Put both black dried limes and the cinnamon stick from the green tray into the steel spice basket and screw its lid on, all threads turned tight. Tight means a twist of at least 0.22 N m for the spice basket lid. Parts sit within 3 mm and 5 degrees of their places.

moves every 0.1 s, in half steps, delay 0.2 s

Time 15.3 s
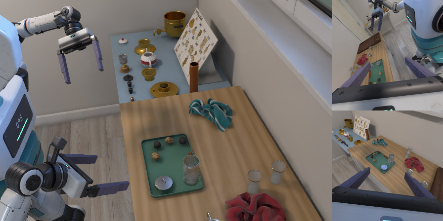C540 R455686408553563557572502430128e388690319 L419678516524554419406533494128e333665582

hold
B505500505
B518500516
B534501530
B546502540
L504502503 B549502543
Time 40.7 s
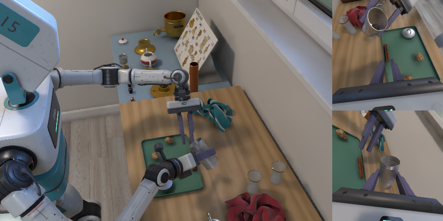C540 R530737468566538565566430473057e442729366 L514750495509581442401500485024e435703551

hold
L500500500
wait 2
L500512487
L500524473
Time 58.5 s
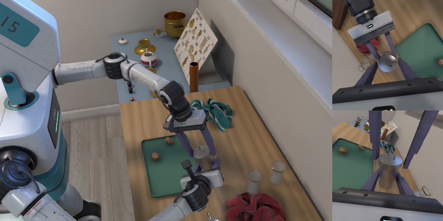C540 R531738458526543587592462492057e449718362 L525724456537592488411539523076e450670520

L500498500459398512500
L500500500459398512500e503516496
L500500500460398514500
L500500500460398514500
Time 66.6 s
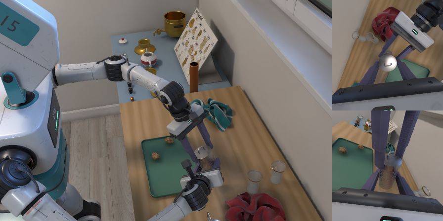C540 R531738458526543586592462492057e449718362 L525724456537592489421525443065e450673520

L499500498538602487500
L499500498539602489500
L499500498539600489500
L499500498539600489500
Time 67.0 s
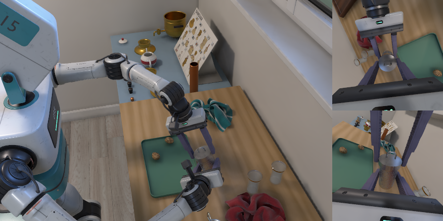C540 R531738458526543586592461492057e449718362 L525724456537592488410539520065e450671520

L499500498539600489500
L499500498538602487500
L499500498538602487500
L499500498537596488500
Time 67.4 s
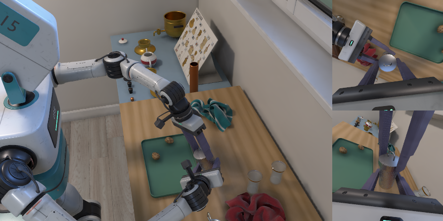C540 R531738458526543586592461492057e449718362 L525725456537592489463526590065e450669519

L499500498529574490500
L499500498520548494500
R500498500501498502490 L499500503510524497500
hold
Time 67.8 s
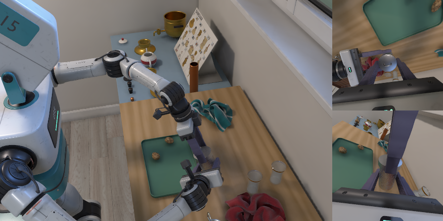C540 R531738458527543586592461491057e449718362 L525724456537592488514507599065e450668520

hold
hold
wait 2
L499500503506516499500
L499500503512528496500
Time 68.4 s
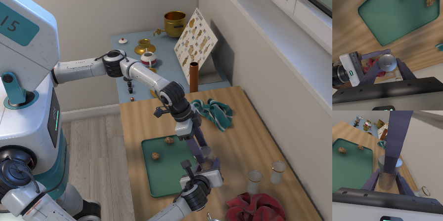C540 R531738458526543587592461491056e449718362 L525724456537592488520505598065e450668520

L499502503510522497500
hold
L501500502
L501500502502504499500
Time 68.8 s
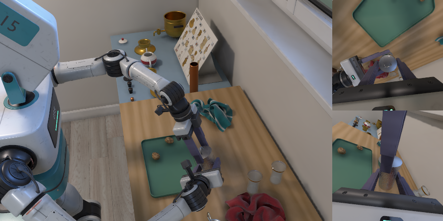C540 R531738458527542587592462490056e449718362 L525725456537592488532500595065e450667520

hold
L501500502502504499513
hold
hold
hold
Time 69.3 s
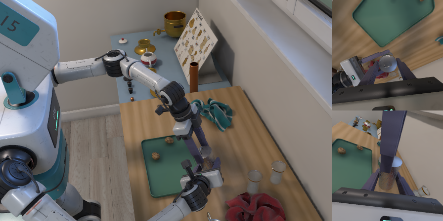C540 R531738458527542586592462490056e449718362 L525725456536592488532500595065e450668520

L499494498
R500500500 L497466499
L496434500
L497412499
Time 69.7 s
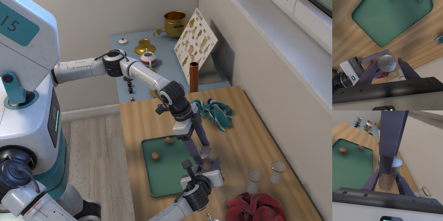C540 R531738458525543587592462492056e449718362 L525724456537592488533499594078e450667520

R496502500501504502500 L501406497
R471514506506514515500 L502422499
R445528510513524529500 L502444499
R433540514520530539500 L502470499
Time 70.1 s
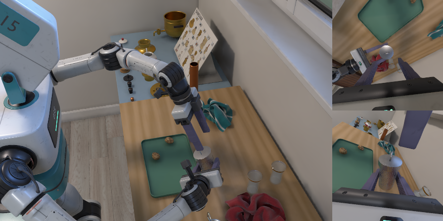C540 R530738458527543586593464489056e449718362 L525705456537592488533499594078e449659518

R441546512522530543500 L500490500
R462542508517522534500
R480534506510514520500
R492522502505506509500
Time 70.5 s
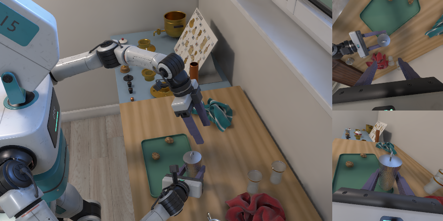C540 R517748461534539586594496465056e437725354 L525699456537592488534499594078e448655515

R496510502501502502528
R500504500
hold
hold
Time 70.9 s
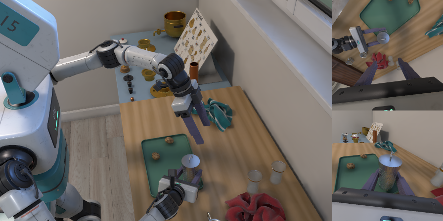C540 R516751462535539585592500462056e436726354 L525700456537592488533499594078e448655515

hold
hold
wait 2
R491484478
R482466451
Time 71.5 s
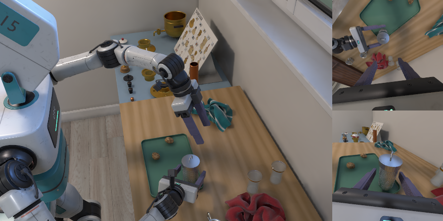C540 R516751462535539585592500462084e436726354 L525700456537592488533499594078e448655515

R475450434e473474442
R472442431
R471442434
R473444438
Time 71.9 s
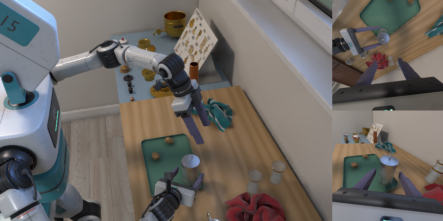C540 R512745453536539585592499462084e432723346 L525700456537592488533499594078e448655515

R479456450
R486470464
R494486483
R498494496
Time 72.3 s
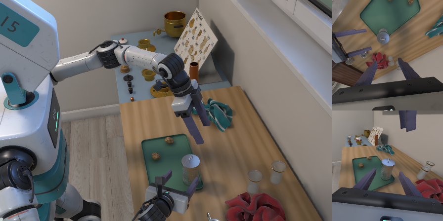C540 R506733439535539585592499462084e425714334 L525700456537592488533499594078e448655515

hold
R500500500
hold
hold
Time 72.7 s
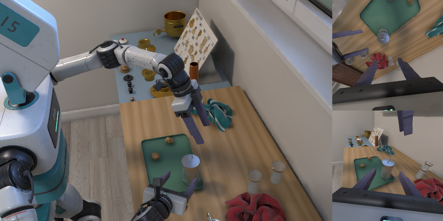C540 R506731437535539585592500462084e424712332 L525700456537592488533499594078e448655515

hold
hold
hold
hold
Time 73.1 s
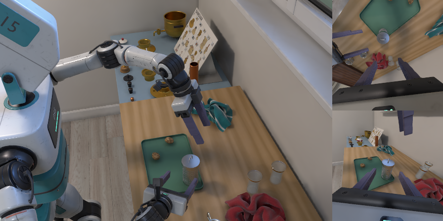C540 R506731437535539585593500462084e424712332 L525700456537592488533499594078e448655515

hold
hold
hold
hold
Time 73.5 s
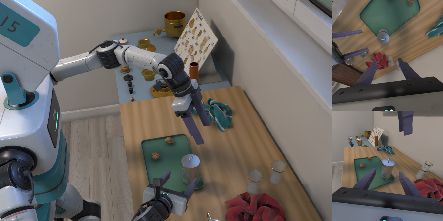C540 R506731437535539585593500462084e424712332 L525700456537592488533499594078e448655515

done
